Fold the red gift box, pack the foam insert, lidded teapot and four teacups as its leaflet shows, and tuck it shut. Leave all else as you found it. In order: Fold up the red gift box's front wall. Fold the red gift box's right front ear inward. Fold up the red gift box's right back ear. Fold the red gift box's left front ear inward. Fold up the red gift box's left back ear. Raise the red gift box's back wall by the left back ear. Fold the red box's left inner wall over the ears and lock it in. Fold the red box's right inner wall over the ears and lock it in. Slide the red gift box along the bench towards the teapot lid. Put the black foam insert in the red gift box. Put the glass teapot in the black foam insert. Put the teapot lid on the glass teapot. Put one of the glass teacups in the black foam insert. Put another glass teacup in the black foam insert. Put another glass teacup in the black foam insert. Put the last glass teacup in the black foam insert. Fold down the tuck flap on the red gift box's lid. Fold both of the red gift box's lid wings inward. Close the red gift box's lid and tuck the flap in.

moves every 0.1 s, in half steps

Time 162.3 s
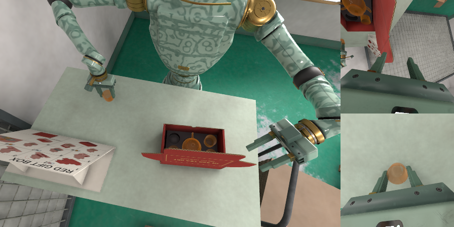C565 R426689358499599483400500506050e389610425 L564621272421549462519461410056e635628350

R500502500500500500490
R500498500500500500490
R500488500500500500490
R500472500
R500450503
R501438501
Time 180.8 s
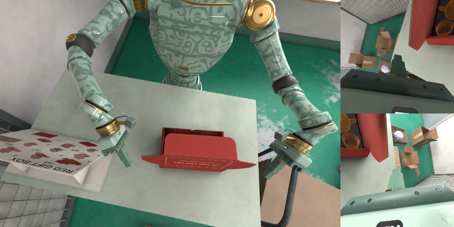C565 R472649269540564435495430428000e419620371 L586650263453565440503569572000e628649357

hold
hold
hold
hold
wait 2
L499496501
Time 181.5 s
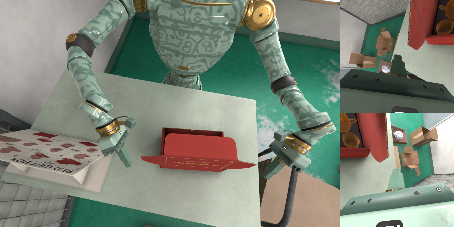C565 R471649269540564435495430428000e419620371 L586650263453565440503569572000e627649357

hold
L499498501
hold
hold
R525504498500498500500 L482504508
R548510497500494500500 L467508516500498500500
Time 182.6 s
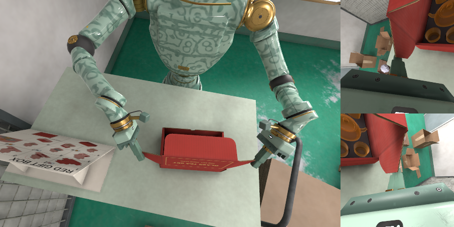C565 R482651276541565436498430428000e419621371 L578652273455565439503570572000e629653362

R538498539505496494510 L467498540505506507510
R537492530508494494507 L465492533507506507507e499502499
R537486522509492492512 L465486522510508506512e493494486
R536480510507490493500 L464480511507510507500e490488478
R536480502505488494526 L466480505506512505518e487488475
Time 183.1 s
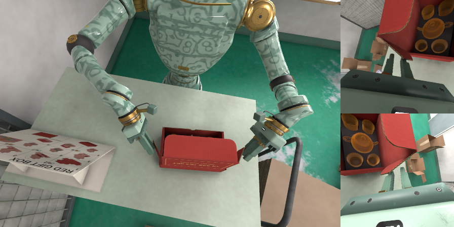C565 R491648281549566442499435424032e419620370 L569649279448566446504565576032e629652361

R535484494502488494500 L467484498503512505500
R532488491501490496515 L467488492502512507514
R519492493500494497500 L478492494
hold
hold
hold
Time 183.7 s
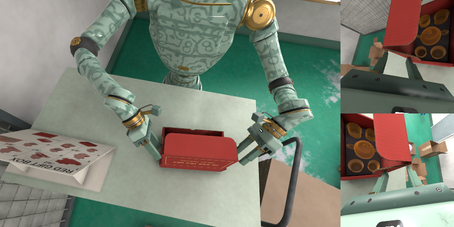C565 R496647279553565446502436423050e423620367 L564647277442565451507564576050e625651357

R505506494499498499500 L491504495499502501500
R509512487497496497503 L485510487499504501504
R513514482498496496500 L482514484499506501500
R513514485500496497503 L484514485497506503504
R511510496 L486510495
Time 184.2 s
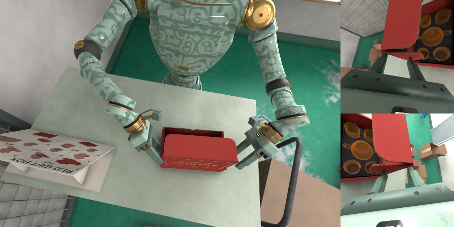C565 R498649276556564448503435424056e427622365 L561650274440564452509565575057e622652356

R509506508500498500500 L491506508500502500500
R507502519 L493504520503502500500
R506502527501500499500 L493504526
R506504529 L495504530
R506504529 L496504531
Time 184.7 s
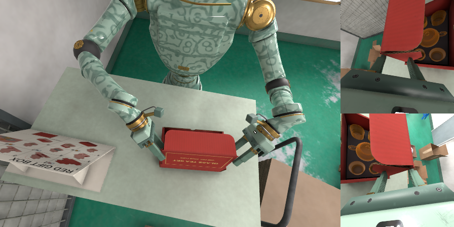C565 R499650281557564448503435424057e424623367 L560651279439564453510565576057e624653358

R505506531 L496506531
R505508531e482498511 L498508530501500501500
R505510531 L498508530501498501500e506514521
R503512530501502501500 L498510530
R503514530503502500500 L498514530503498500500
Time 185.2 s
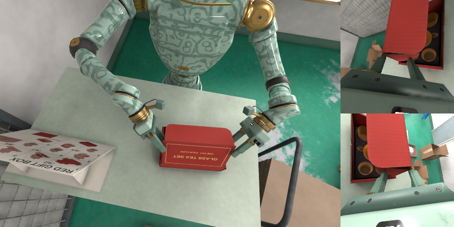C565 R500652288556564448503435424057e420623371 L560653286439564453509564576057e626656363

R503518530504500501500 L499516528503500497500
R501518523499490507500 L500516521497510492500
R498514514492480515500 L502514513492520488500
R495512509488474519500 L506512508489526482500
R496512507490472520500 L507512507489528479500
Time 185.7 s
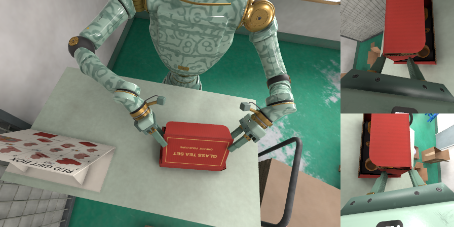C565 R500656293556567451517433427057e418623372 L560656291440567457523566571057e629656366

R497514513498474517500 L506514511496526483500
R497518519509480514500 L505518518506520487500
R499524526522490509500 L503522527521510492500e508482488
R501524533531496504500 L503524532529502494500e509480487
R500516524523500501500 L501514523522500496500e506486490
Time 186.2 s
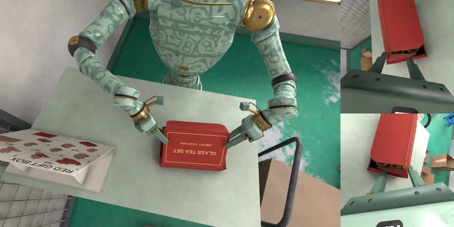C565 R499661298556577468534444424057e420621370 L561661296442577472539556573057e632651363

R499506510510500501500
L500500503
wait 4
L501500501
hold
hold
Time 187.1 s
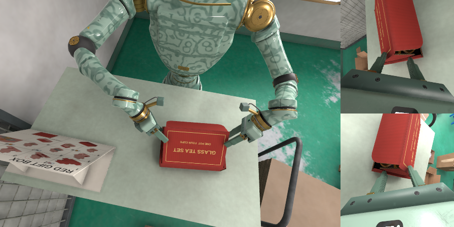C565 R499661299555578471534448422057e420621370 L562662297442578476540553575057e632650363

R497502500496490507500 L509488505
R497502500491482513500 L517476507
R497502500490478518500 L522470509
R497504500490476518500 L515470510503500500489
R497504500491476516500 L491456519510494495500
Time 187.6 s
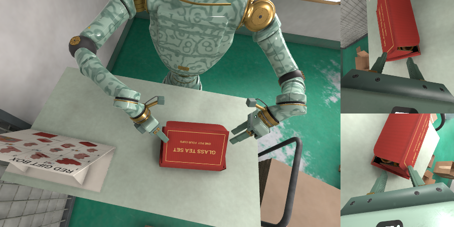C565 R498662299550582474552447433057e422620368 L565656299443579476540551576046e636646363

R499504501491478513500 L465444528515486489474
R499502501494484510500 L444436536517480483500
L435438541520476480483
L426462547521472479500e446440423
L419496549521472479488
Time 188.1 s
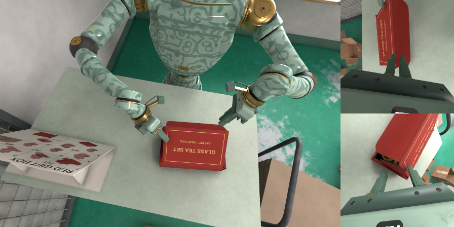C565 R498662299548584475561448440057e423619367 L549643309462590481529531590000e630630346

L422534549519472479500
L432562544517472481500
L444572536515474484500
L456566525512478484500
L475550507
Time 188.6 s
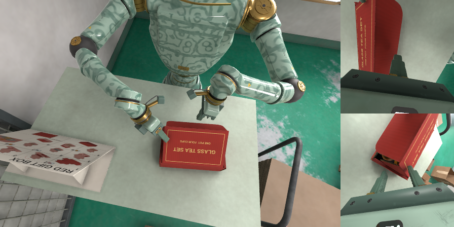C565 R498662299548584475561448440057e423619367 L534659318482597487512515598000e612628336

L492534488500496497500e485530505
L500528476493500502500
L500524473487500502500
L500520473486500501500
L500514476486500501500
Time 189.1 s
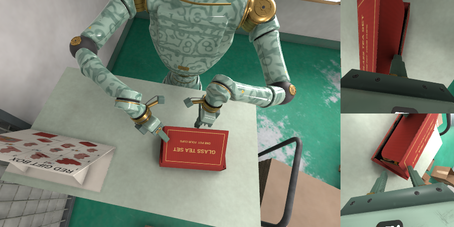C565 R498662299548584475561448440057e423619367 L533666312482596479511523597000e610635338

L500508484490500499500
hold
hold
hold
R501504508503498503500 L500508503497500500500
R501510514507496504500 L500518506496500502500
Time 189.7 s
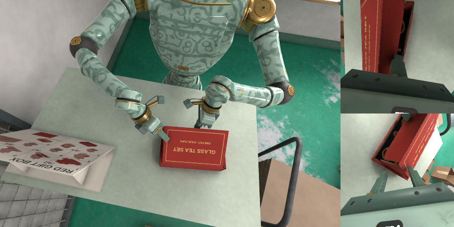C565 R498663299547585476561449440057e423619367 L533667311482595476511527596000e610637339

R501516520510496506500 L501522508496500502500
R500520521513494509500 L499518513
R500524521515494510500 L501504520502502504500
R498528520515492510500 L506490527506502508500
R498528520513492512500 L516470525512502511500
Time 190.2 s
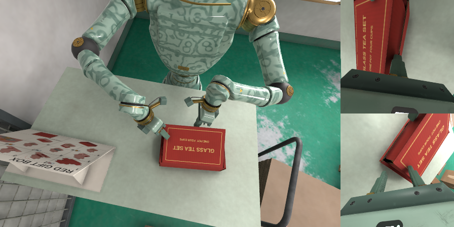C565 R498668304542590488567460438057e426618365 L534670315478595476511527596000e613640341

R498528517512492513500 L524456518516502506500
R498526514511492512500 L533448511519502503500
R498524511508492509500 L544448504518500500500
R499522510506494508500 L555450498517500499500
R498520509505496510500 L559454493514500499500e540464509
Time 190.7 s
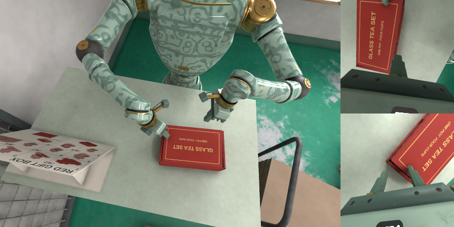C565 R497675307534594498575472440057e430619363 L543657317475596490511513599000e622629341

R500516506503496505500 L564460487508500499500e542472516
R500514503502496504500 L563470483
R500510503 L540482488
hold
L501498499
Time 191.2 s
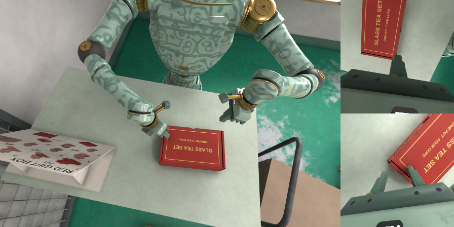C565 R497676308531595499577475441057e431619362 L555651314475597494511509599000e630624344

hold
hold
R500508503
hold
R500510503
R500512503
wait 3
R500498503 L524490497501500501540
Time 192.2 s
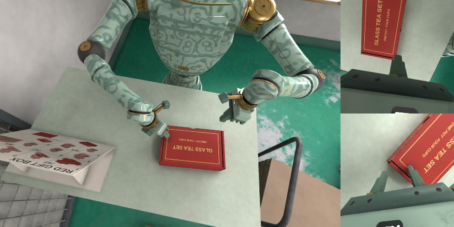C565 R497676308532595499576474441057e431620362 L556651314475597494511509599000e630624344

R496482502504500501511 L548480497501500501540
R487460499 L561476498500500500540
R477442496501500501512 L555476498499500499540
R466436494 L534484498500500500540
R458434493500500500510 L511494499501500499522
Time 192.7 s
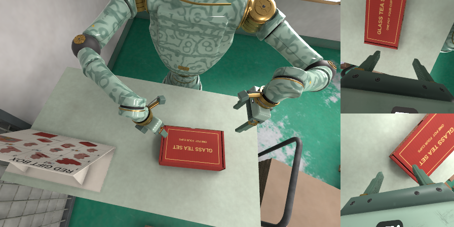C565 R491664307531595501577476441089e429614362 L568646313475597494511509599100e639620350

R446434495e470456513
R438436501500500500510 L499500501
R432438504
R434442506 L501500501
R456464504
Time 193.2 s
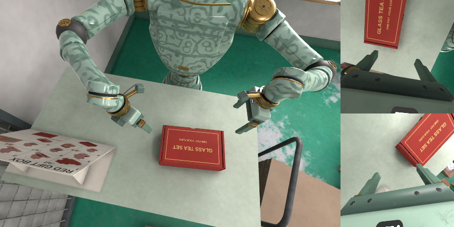C565 R475649307531595500576475440100e420604368 L568646313476597494511509599100e639620350

hold
R500498500
hold
hold
hold
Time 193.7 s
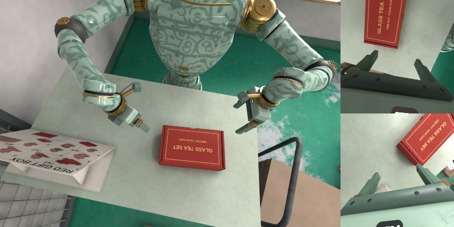C565 R474648307531595501577475441100e419603368 L568646313476597494511509599100e639620350

hold
hold
hold
hold
hold
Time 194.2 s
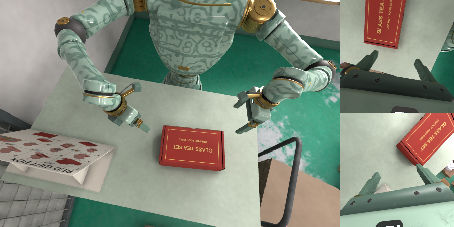C565 R474648307531595501577476440100e419603368 L568646313476597494511509599100e639620350

done
